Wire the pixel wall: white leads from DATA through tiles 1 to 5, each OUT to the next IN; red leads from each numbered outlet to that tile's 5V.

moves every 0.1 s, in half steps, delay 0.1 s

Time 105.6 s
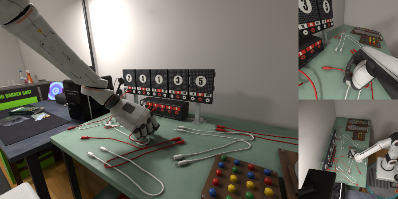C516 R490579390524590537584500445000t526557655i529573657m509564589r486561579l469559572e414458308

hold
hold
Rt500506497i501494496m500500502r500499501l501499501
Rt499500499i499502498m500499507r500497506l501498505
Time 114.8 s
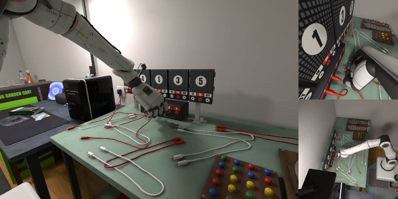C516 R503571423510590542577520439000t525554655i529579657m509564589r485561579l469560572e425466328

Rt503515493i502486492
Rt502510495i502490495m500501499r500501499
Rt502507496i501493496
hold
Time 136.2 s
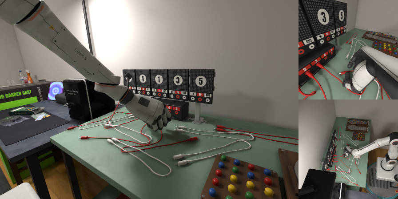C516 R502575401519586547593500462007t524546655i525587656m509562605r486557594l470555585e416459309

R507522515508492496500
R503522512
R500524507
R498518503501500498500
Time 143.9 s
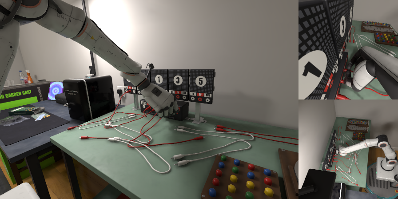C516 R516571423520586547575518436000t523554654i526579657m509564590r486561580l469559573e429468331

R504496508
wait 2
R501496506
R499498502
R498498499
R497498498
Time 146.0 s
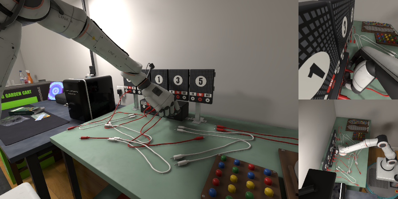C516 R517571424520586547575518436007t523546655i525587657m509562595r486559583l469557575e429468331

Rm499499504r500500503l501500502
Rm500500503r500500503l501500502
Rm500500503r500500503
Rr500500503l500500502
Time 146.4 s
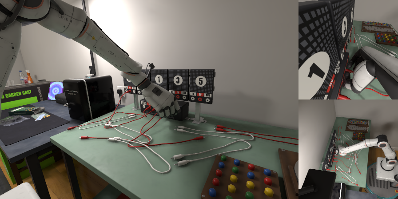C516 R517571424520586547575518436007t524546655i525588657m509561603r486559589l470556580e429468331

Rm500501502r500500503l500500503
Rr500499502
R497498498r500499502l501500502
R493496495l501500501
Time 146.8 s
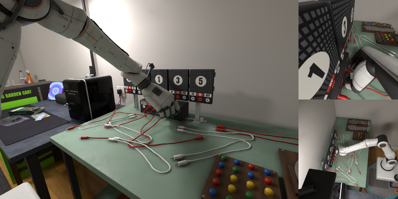C516 R517571424520586547575518436008t524546655i525588657m509562605r486558592l469556584e429468331

R490490490r500499501
R484484481r500499501
R475478470
R465480456
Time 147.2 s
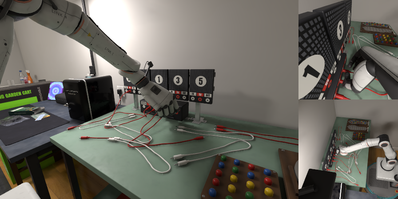C516 R515568422520586547575518436008t524546655i525588657m509562605r486557593l470555584e427467328

R468480448500496497500
R485480445502492494500
R517480448505482486500
R553484457507472480500
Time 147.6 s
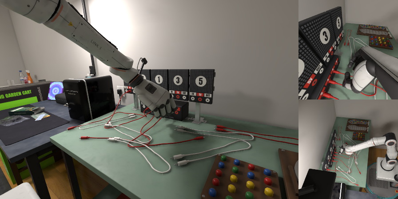C516 R510563411521585549577516439008t524546655i525588657m509562605r486557594l470555584e421461317

R574490465507466480500
R585492467508464479500
R587496468508464481500
R589502468506464485500
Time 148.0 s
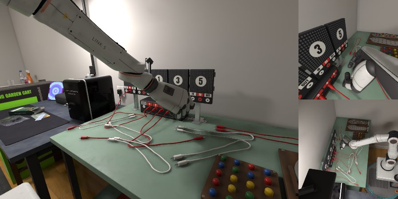C516 R527560403518578560593506464008t524546655i525588657m509562605r486557594l470555584e421459308

R594508469505462489500
R593510470503462492500
R595512470502460494500
R599512472501458496500
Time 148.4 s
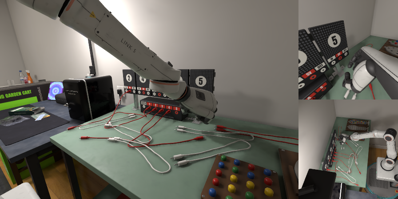C516 R546563397503576565600501493008t524546655i525588657m509562605r486557594l470555584e431461309

R599518472498456496500
R597526474493454495500
R589530475492454494500
R582534475489456495500
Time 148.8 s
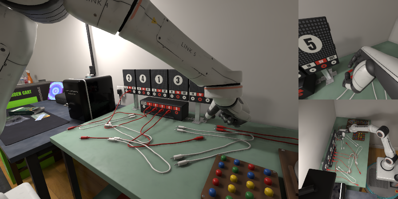C516 R566567391482578560596500528008t524546655i525588657m509562605r486557594l470555584e454471310

R564532477489464495500
R540526482492476494500
R520514490496488495500
R508506496
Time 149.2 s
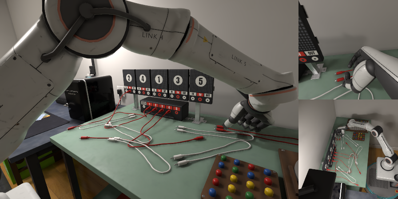C516 R576573386471582549587501550008t524546655i525588657m509562605r486557594l470555584e472486311

hold
hold
hold
hold
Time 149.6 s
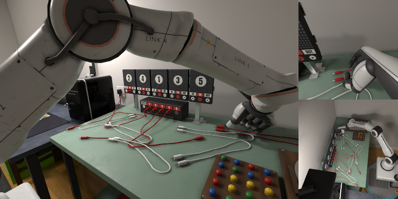C516 R578574385471583548586500551008t524546655i525588657m509562605r486557594l470555584e473488311

hold
R496498502
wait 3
R490502510
R482506522500498500500
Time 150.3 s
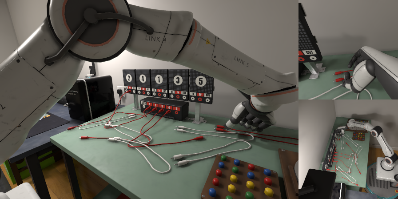C516 R578574386471583548586500551008t524546655i525588657m509562605r486557594l470555584e473488311

R472508532500496500500
R469512537
R473516530501498498500
R483520520
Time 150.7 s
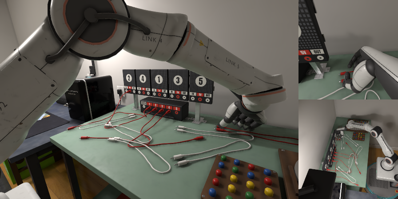C516 R574575391470583547585500553008t524546655i525588657m509562605r486557594l470555584e472487313

R498516513500502500500
R506512512500506500500
R515510510500510500500
R519508511500514500500
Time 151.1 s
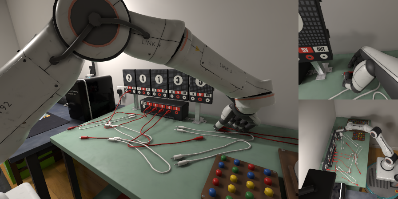C516 R573579396471583548586500552008t524546655i525588657m509562605r486557594l470555584e472488315

R521510512500514500500t499500500
R519510511501514498500
R516508509501512498500
R510508507501508498500t497501500
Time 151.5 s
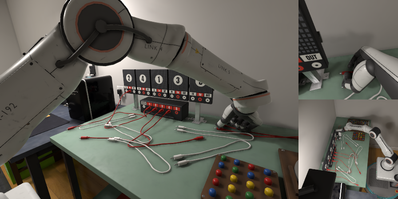C516 R578580398475583550590501543009t526545655i525588657m509562605r486557594l470555584e473489317

R505508503
hold
Rt496500500
hold
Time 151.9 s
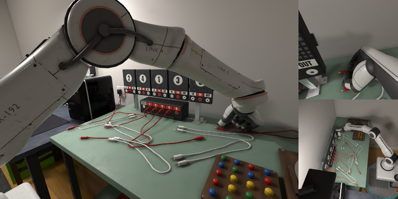C516 R580580400477583551592501539007t526546655i525588657m509562605r486557594l470555584e473490318

hold
Rt497499500
hold
hold
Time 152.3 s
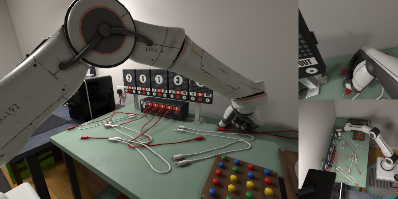C516 R580581400477583551592501539007t523547654i525588657m509562605r486557594l470555584e473490318

Rt499499501
Rt500496501i500502500
R497498500t500495501
R495496504
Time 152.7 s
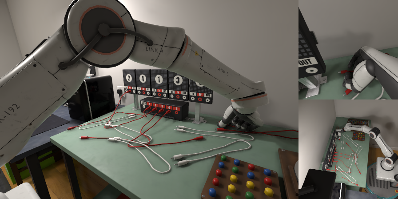C516 R580581400478583552592500539009t524545654i525589657m509562606r486557594l470555584e473490318

R494496505t500496500
R494498505t501500500
R495502504
R496504502t501502500
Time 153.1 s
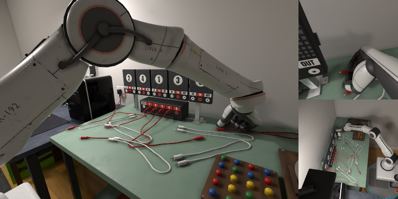C516 R579580401478583552592500539013t524542655i525590657m509562606r486557594l470555584e473490318

hold
hold
hold
Rt500501500i500498500
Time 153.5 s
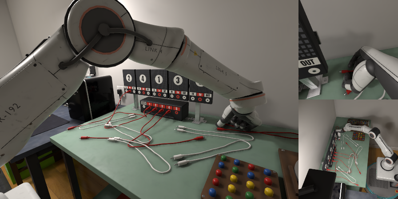C516 R579581401478583552592500540012t525543655i525590657m509562606r486557594l470555584e473490318

Rt500504500i501495500
hold
Rt500504500i501494500
Rt500503500i500495500
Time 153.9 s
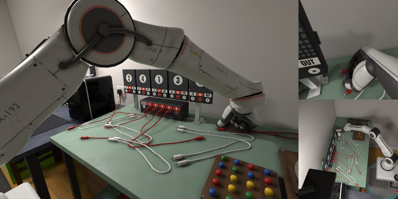C516 R579581401478583552592500540006t525546655i526585657m509562606r486557594l470555584e473490318

Rt500503500i500495500
Rt499503500i500494500
Rt500504500i501494500
Rt500504500i501494500
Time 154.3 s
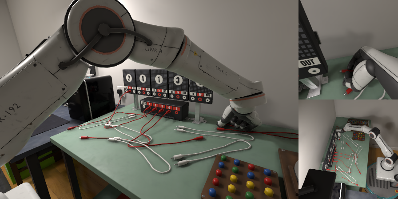C516 R579581401478583552592500540000t524550655i526579657m509562606r486557594l470555584e473490318

Rt500501499i500498499
Rt500505497i500495497m500500498r500500498l500500499
Ri501495497m500500495r500500496l500500497
Rr500500496l501500496
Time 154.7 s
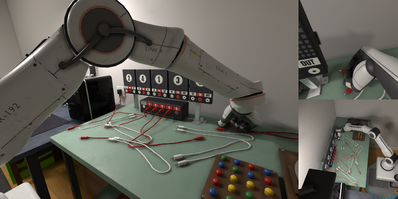C516 R579581401478583552592500540000t524551655i526577657m509562604r486557593l470555584e473490318

Rm500500495r500500496l501501496
Rm500500495r500500496l501501496
Rr500501496
Rm500500496r500501496l500501497
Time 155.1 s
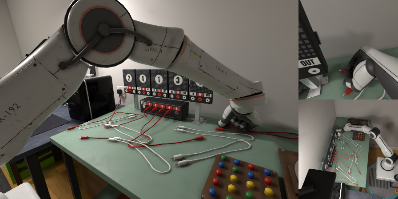C516 R579581401478583552592500540000t524551655i527576657m509562598r486557587l470556579e473490318

Rm500500496r500501496l500501497
hold
Rm500501497r499502498l500501498
R497502498
hold
